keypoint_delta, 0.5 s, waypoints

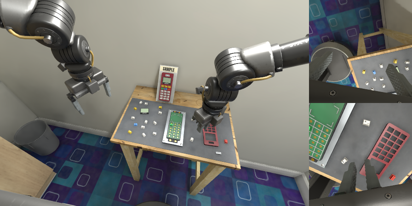R 193 483 310, 0 100 0, 86 0 51, 18. L -224 389 365, 0 100 0, 64 0 77, 110. Base. Camera 541, 0 73 68, 100 0 0

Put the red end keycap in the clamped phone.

R595527470496501525506501476 L500500500 B500500500
